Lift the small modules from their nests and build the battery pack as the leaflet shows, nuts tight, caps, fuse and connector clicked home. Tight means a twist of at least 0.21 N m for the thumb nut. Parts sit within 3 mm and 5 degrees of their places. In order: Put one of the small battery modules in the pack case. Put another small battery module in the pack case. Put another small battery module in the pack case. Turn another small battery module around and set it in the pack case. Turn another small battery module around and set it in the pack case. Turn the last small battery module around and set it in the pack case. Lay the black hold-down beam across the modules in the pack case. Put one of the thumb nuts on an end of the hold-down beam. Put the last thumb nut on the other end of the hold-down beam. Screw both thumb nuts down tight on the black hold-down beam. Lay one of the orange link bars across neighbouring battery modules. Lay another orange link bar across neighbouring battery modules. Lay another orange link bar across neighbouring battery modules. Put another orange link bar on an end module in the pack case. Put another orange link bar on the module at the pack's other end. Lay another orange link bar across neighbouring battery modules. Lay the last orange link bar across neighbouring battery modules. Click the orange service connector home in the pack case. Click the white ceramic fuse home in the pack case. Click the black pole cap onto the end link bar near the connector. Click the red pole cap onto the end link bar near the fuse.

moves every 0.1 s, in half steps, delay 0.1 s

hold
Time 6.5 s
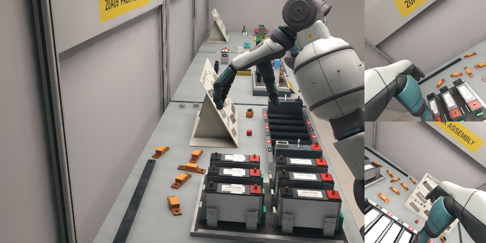C521 R592590640499600500400499508119t521487652i530630654m506630655e637599732 L542582510501600500600499492119t521513652i530370654m506370654e614615453

R500502500 L500502500
Re504498502 Le504498498
hold
Re510490506 L500500500e510492494
Re514488508 Le514490492
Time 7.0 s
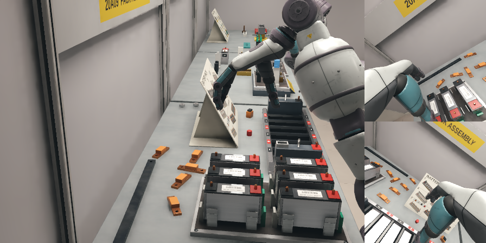C521 R592591640499600500400499508119t521487652i530630654m506630655e638598733 L542582510501600500600499492119t521513652i530370654m506370654e615615453

R500500500e516484508 Le518486492
Re516486508 Le518488490
Re518484510 Le518486490
Re518484510 Le518484490
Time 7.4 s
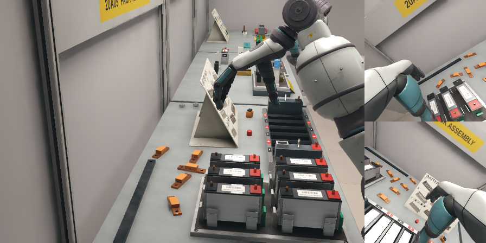C521 R592591640499600500400499508119t521487652i530630654m506630655e641595734 L542582510501600500600499492119t521513652i530370654m506370654e618612451

R500500500e518482510 Le518482490
Re516484508 Le516486492
Re514484506 Le516486494
Re516482508 Le518482492
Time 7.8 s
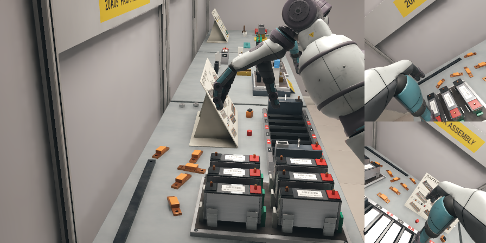C521 R592591640499600500400499508119t521487652i530630654m506630655e644591736 L542582510501600500600499492119t521513652i530370654m506370654e622609449

Re518482508 L500500500e520480492
R502500500e520478508 Le520480490
Re518476508 L500498500e520478492
Re516480506 L500500500e518482492
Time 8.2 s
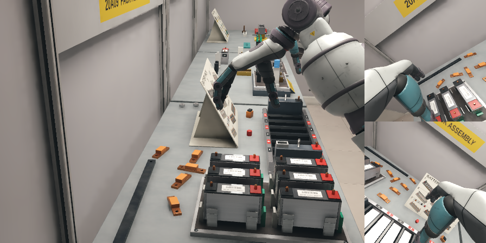C521 R592591640499600500400499508119t521487652i530630654m506630655e648587737 L542582510501600500600499492119t521513652i530370654m506370654e626604447

R500498500e512486504 Le512486494
Re506492502 L500500500
hold
hold
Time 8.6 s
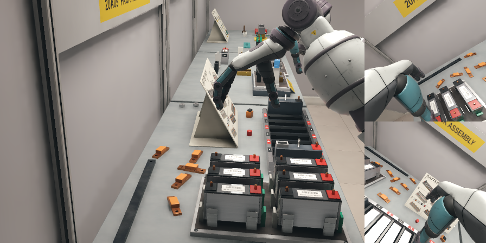C521 R592591640499600500400499508119t521487652i530630654m506630655e650585738 L542582510501600500600499492119t521513652i530370654m506370654e628602446

hold
hold
hold
R484486512e510480508 L514504492500516500500t500499500i500501500m500501500e529484471
R467476527e520466514 L530512483500536500500t500496501i500504501m500504500e557482449
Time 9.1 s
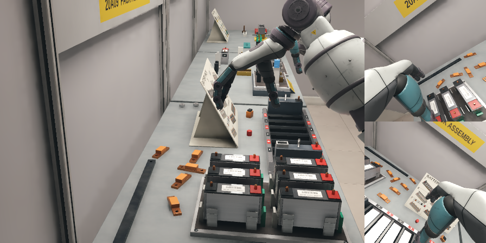C521 R591590641499600500400499508119t521486652i530630654m506630655e651583738 L543583510501600500599499488119t521513652i530371654m506370654e630601444

R443468545e524472515 L553532467500560500500t500493501i500507501m500508500
R421470560 L569558458502580500500t500491501i500509501m500510500
R406474572 L575576452502590500500t500490500i500510500m500510500
R400478576 L575584454502592498500t500490500i500509500m500510500
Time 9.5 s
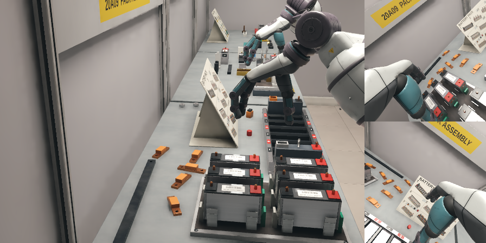C521 R576583652500600500400500508119t521486652i530630654m506630655e654580741 L556593502500600499580499440100t522502653i530382655m506381654e649603431

R398482580 L577586454502594498500t500490500i500509500m500510500
R400484580 L579588454502594498500t500490500i500510500m500511500
R404484576 L579590452502594496500t500489500i500510500m500511500
R410486570 L573590454500590496500t500498500i500500499m500501500
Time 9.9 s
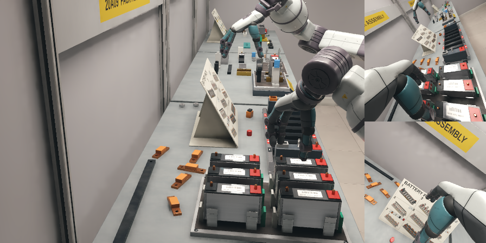C521 R555579669500600500400500508119t521486652i530630654m506630655e652580740 L573611493499600500524500403074t522490653i530395655m506395654e666606424

R427490558 L557578463500570496500t500488500i500506500m500504500
R449494539 L539558475500548496500t500499500i500502500
R474496519 L522530488498526496500t500498500i500504500m500504500
R492498506 L510510496t500491499i500507499m500504499
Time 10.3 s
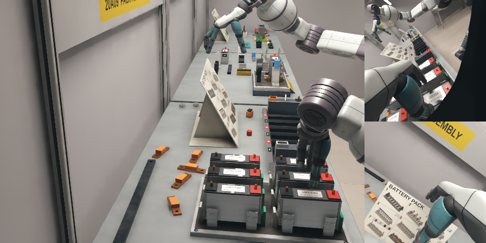C521 R544578678500600500400500508119t521486652i530630654m506630655e649580738 L582624487500600501486501401066t522485653i530399655m506399654e669608423

Lt499500500i500501500m500501500
L500500500500500498500t500502500
hold
Lt500502500e506478492
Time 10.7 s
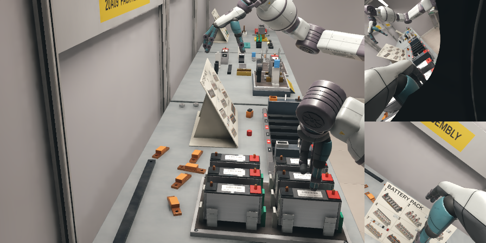C521 R544578678499600500400499508119t521486652i530630654m506630655e650580738 L582624487501600500486500401064t521484653i530400655m506400654e669609423

Le512460486
L502498502e512454486
Le512458488
Le512464490
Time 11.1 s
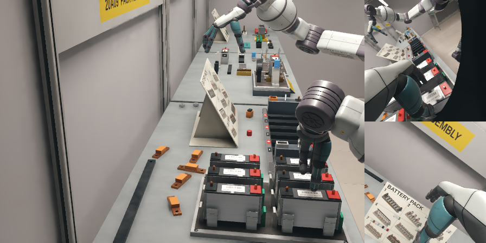C521 R544578678499600500400499508119t521486652i530630654m506630655e649580738 L582624487501600500486500401064t521484653i530400655m506400654e671600421

Le510468492
Le506468494
Le506470494
Le504474496
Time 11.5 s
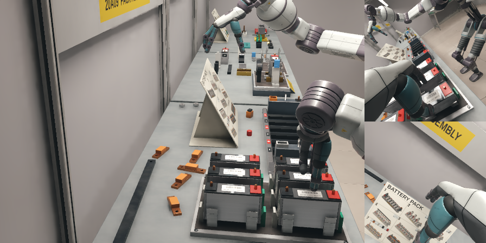C521 R544578678499600500400499508119t521486652i530630654m506630655e650580738 L582624487501600500486500401064t521484653i530400655m506400654e672594419

L500500500e504474496
Le506476496
Le502482498
Le502478498
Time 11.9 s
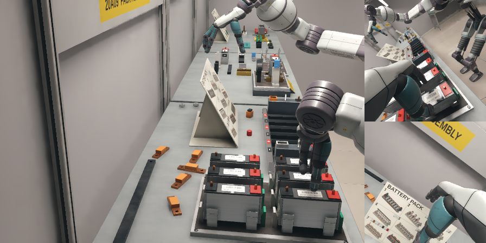C521 R544578678499600500400499508119t521486652i530630654m506630655e650580738 L582624487501600500486500401064t521484653i530400655m506400654e673589418

hold
Le502480498
hold
Le504486498
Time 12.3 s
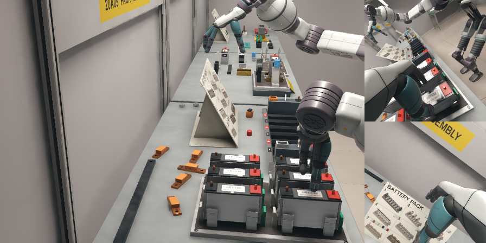C521 R544578678499600500400499508119t521486652i530630654m506630655e649580738 L582624487501600500486500401064t521484653i530400655m506400654e673586418

Le502482498
hold
Le500490500
Le502486498
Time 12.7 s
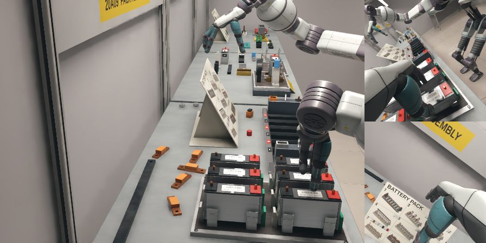C521 R544578678499600500400499508119t521486652i530630654m506630655e650580738 L582624487501600500486500401064t521484653i530400655m506400654e674583418

hold
Le498486498
L500500502500502500500e498486500
Le498484498
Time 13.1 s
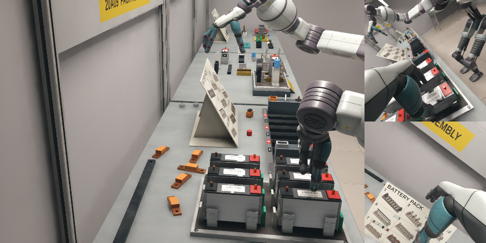C521 R544578678499600500400499508119t521486652i530630654m506630655e650580738 L582624487501600500486500401064t521484653i530400655m506400654e674580418

L500500500
Le500490498
hold
Re498498500 Le502484500
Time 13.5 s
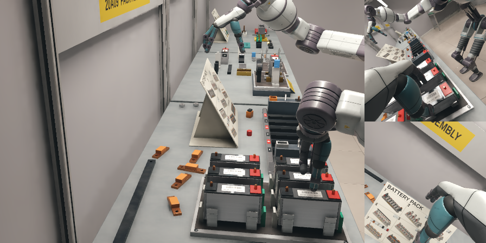C521 R544578678499600500400499508119t521486652i530630654m506630655e650580738 L582624487501600500485500401064t521484653i530400655m506400654e674578418

hold
Le502486498
hold
Re502498502 Le500484500
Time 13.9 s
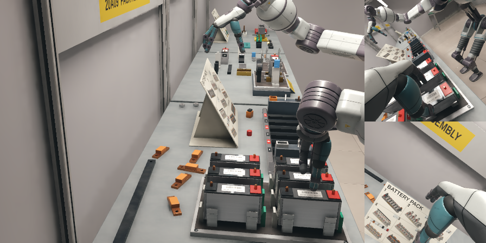C521 R544577678499600500400499508119t521486652i530630654m506630655e650579738 L582624487501600500485500401064t521484653i530400655m506400654e674576418

hold
R500500500e498500500 Le502482500
hold
Le502484502
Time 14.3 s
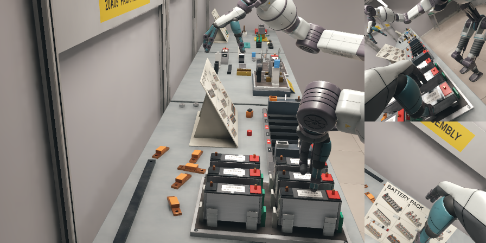C521 R544578678499600500400499508119t521486652i530630654m506630655e650579738 L582624487501600500485500401064t521484653i530400655m506400654e675573418

hold
Le502484502
hold
hold
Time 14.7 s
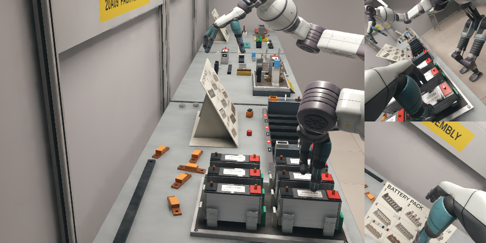C521 R544578678499600500400499508119t521486652i530630654m506630655e650579738 L582624487501600500485500401064t521484653i530400655m506400654e675570418

hold
hold
L500516502
L500532504
L502544504e502520496
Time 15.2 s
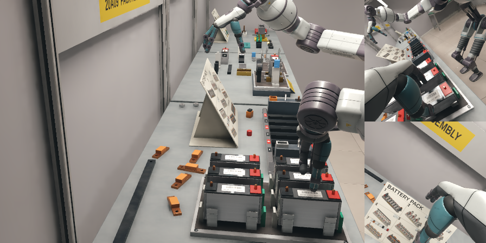C521 R544578678499600500400499508119t521486652i530630654m506630655e650579738 L582626487501600500485500401064t521484653i530400655m506400654e675571418

L502546502502498502500e502522498
L502544500e506518496
L500536500t500498500i500502500m500502500
L500524500t500495500i500505500m500505500
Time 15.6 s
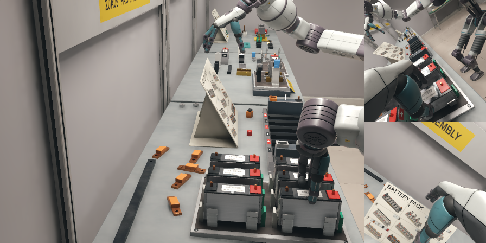C521 R544578678499600500400499508119t521486652i530630654m506630655e650579738 L582635488500600501486501401064t521484653i530400655m506400654e675574418

L498510502500500500500t500495500i500505500m500505500
Lt500496500i500505500m500505500
Lt500496500i500505500m500505500
Lt500496500i500505500m500505500
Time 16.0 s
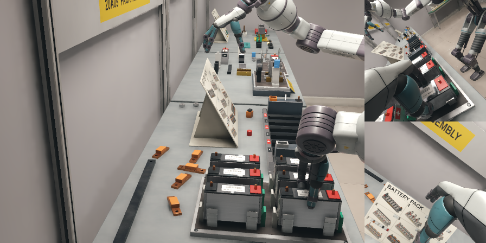C521 R544578678499600500400499508119t521486652i530630654m506630655e650579738 L582638488500600501486501401053t522479653i530406655m506406654e675574418

Lt500501500i500505500m500505500
Lt500499500i500501500m500501500
Lt501487498i500507499m500503499
L500498498t502475495i500514497m500507498
L500482498t503467492i500520495m500510497
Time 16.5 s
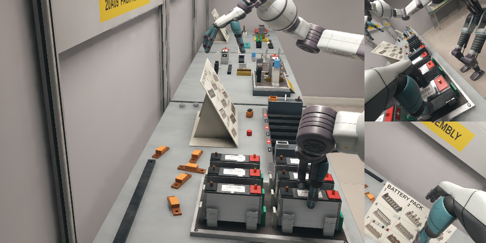C521 R544578678499600500400499508119t521486652i530630654m506630655e650579738 L582638488500600501486501401048t522477653i530410655m506409655e675574418

L502462500
L500424502t502468492i499522494m500513496
L502394508
L503376528
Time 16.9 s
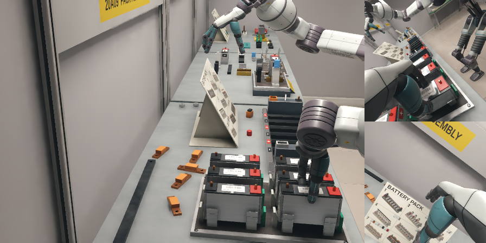C521 R543578677499600500400499508119t521486652i530630654m506630655e650579738 L582628488500600501486501401046t522476653i530410655m505410655e675573417

L505384554
L506404586e464460515
L508426610e452464519
L513440624
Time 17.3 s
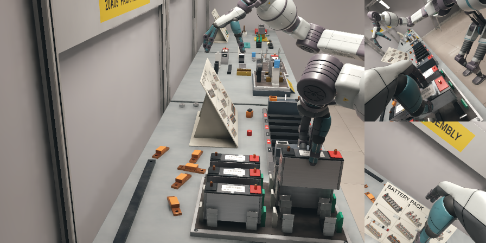C521 R544578677499600500400499508119t521486652i530630654m506630655e650579738 L583608501500600501486501401046t522476653i529410655m505410654e668566420

L517454630
L517466632
L519474634e439458535
L521482634e437460539
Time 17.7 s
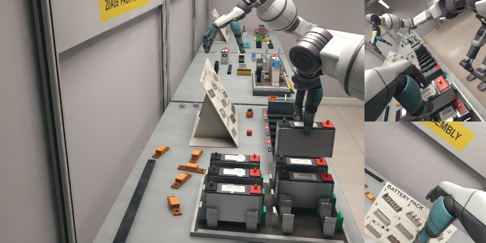C521 R544578678499600500400499508119t521486652i530630654m506630655e650579738 L586600528500600500486500401046t522476653i529410655m505410654e655560427

L525488633e435458545
L527500633e431462552
L529508631e429464558
L531520627e429470562
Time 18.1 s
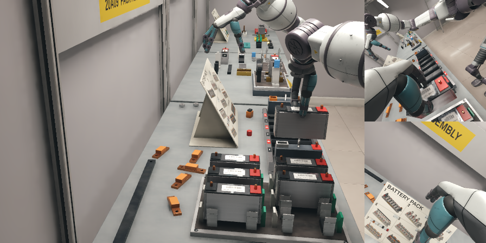C521 R544578678499600500400499508119t521486652i530630654m506630655e650579738 L591600556501600499486500401046t522477653i529410655m505410654e640551438

L533530625e429472566
L533548617e431478568
L530564605e435488565
L526586581504500500500e443506557
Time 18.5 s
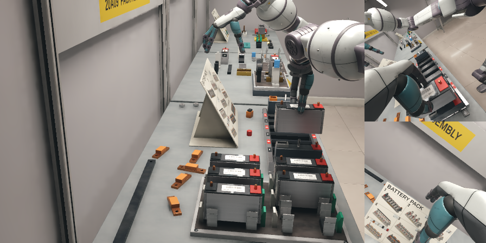C521 R544578678499600500400499508119t521486652i530630654m506630655e650579738 L597610582501600499486499401046t522476653i529410655m505410654e625546453

L519596558e453520545
L511582530e469524529
L504558508e486520508
L502526498e498512498
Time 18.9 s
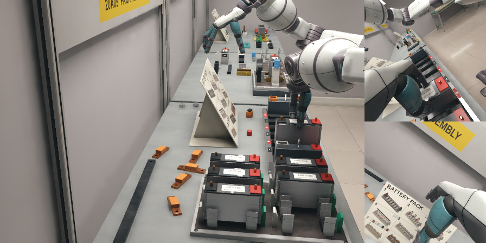C521 R543578678499600500400499508119t521486652i530630654m506630655e650579738 L600629592501600500486500401046t522477653i529410655m505410654e617550460

Le502502498
hold
hold
L496500498
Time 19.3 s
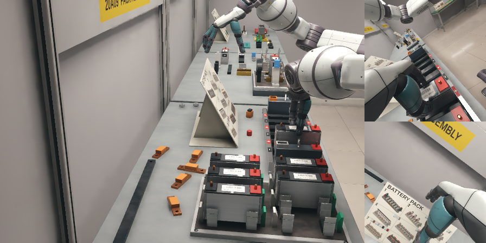C521 R544578678499600500400499508119t521486652i530630654m506630655e650579738 L601631592501600501486501401046t522477653i529410655m505410654e617551459

L494508498502502502500
L496518498
L500522498500500502500
L500522500
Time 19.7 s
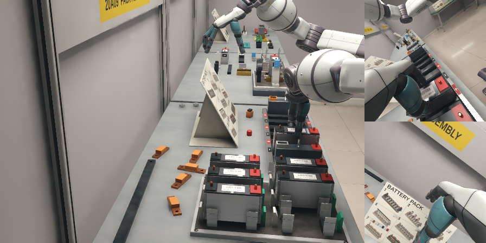C521 R544578678499600500400499508119t521486652i530630654m506630655e650579738 L600635592500600502485501401046t522477653i529411654m505410654e617554459

L500520502e496502504
L500514502e496502504
L502508500e498504502
Le502498498
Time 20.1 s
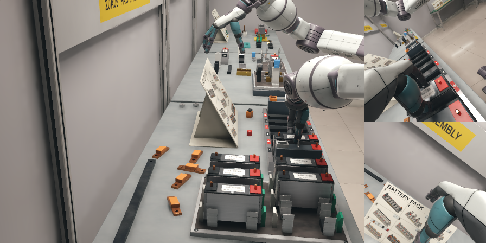C521 R544578678499600500400499508119t521486652i530630654m506630655e650579738 L599641592499600501485501401046t522477653i529411654m505410654e616555460

L502496500
hold
hold
L500498500t502475495i500516497m501508498
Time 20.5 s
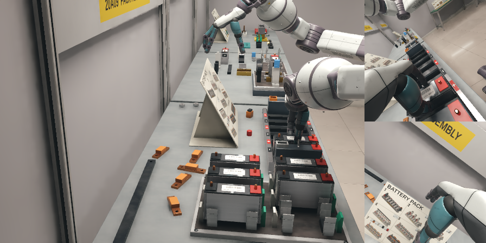C521 R544578678499600500400499508119t521486652i530630654m506630655e650579738 L599641592499600501485501401046t522477653i529411654m505410654e616555460

Lt500491499i500505499m500503499
L500496500t500501500i500499500m499500500
L500494500m500499500
L500492500i500499500
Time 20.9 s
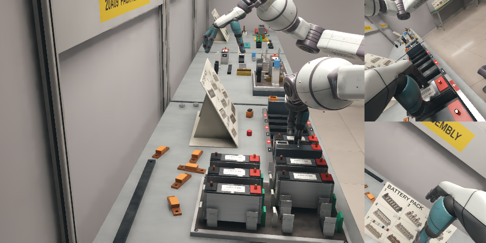C521 R544578678499600500400499508119t521486652i530630654m506630655e650579738 L599641592499600501486501401049t522479654i529409655m505409655e616555460

L502488500t500500499m500499500
L502470498t500502500i500497500m500497500
L500450492e516480486
L493436464t500504500i500495500m500495500e535480465
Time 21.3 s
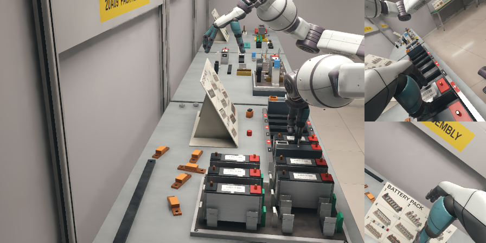C521 R544578678499600500400499508119t521486652i530630654m506630655e650579738 L599636591499600501486501401053t522480653i529407655m505407655e617553458

L486430430t500505500i500493500m500493500e555496443
L480442394t500503500i500495500e576514418
L473454373m501497500e588524412
L471468361498498498500e592532416
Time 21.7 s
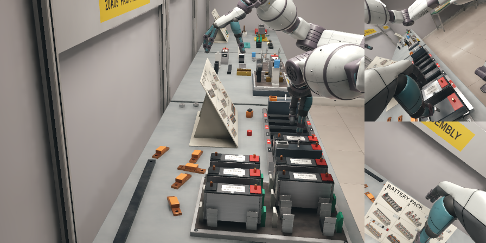C521 R544578678499600500400499508119t521486652i530630654m506630655e650579738 L596623575499600502486502401064t522484653i529400655m505400655e633555443

L471480359e590534426
L471494363e585532438
L473508371496500498500e573536450
L478524400e551530467
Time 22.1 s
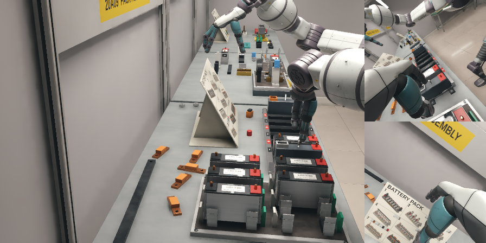C521 R544578678499600500400499508119t521486652i530630654m506630655e650579738 L591619546499600502486502401064t522485653i529400655m506400655e651562428

L485532436
L493524472
hold
hold
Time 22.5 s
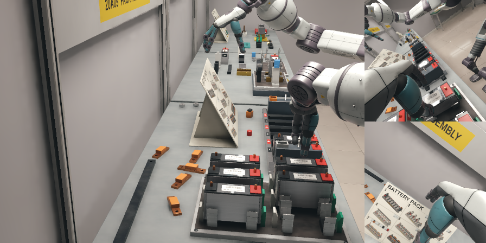C521 R544578678499600500400499508119t521486652i530630654m506630655e650579738 L588624535500600501486501401064t522485653i529400655m506400655e655566426

hold
L500516500
L502532500
L502544500
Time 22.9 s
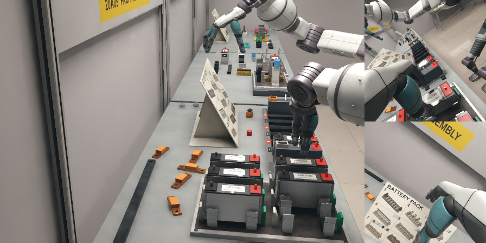C521 R544578678499600500400499508119t521486652i530630654m506630655e650579738 L589626535500600500486500401064t522485653i529400655m506400655e655566426

L502544500
L502540502
L500534502500500500500t500497500i500502500m500502500e496500502
L500522500t500494500i500505500m500505500e496500502
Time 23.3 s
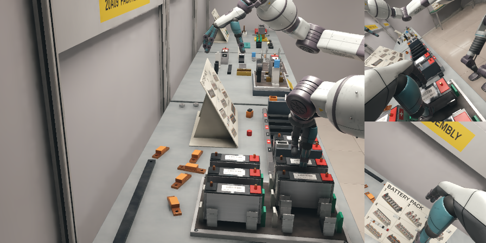C521 R544578678499600500400499508119t521486652i530630654m506630655e650579738 L589635535500600500486500401064t522484653i529400655m506400655e654568426

L498508500m500506500
L500502500t500496500i500505500m500506500
Lt500496500i500505500m500506500
Lt500501500i500506500m500506500
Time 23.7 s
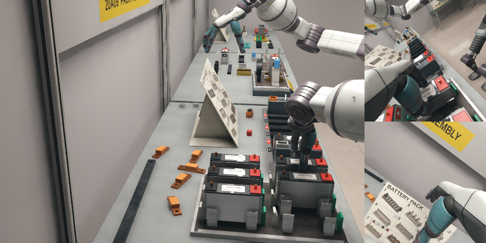C521 R544578678499600500400499508119t521486652i530630654m506630655e650579738 L589637535500600500486500401052t522479653i529406655m506407655e654569426

Li500506500m500506500
Lt500494499i500503499m500502499
Lt501480497i500510498m500505498
L500496498t502469493i500516496m500508497
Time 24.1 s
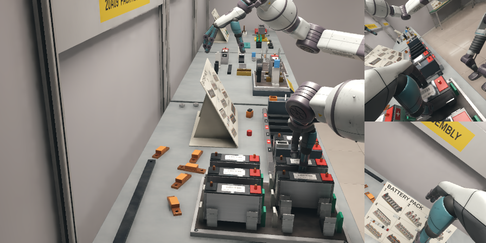C521 R544578678499600500400499508119t521486652i530630654m506630655e650579738 L589637535500600500486500401049t522479653i529410655m506410655e654569426

L500480498t503467492i500519495m500510497
L500456500t503467492i500521495m500513496
L500414504e504472502
L502376510
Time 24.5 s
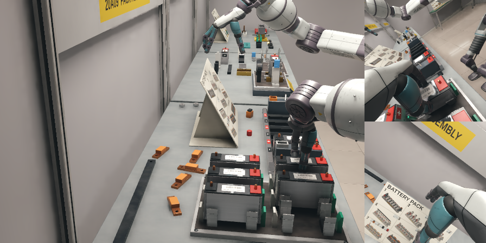C521 R543578677499600500400499508119t521486652i530630654m506630655e650579738 L589633535501600500486501401046t522476653i530410655m506410655e655567426

L505372536
L505390566e461452529
L508422602e437442547
L509444628e423442560
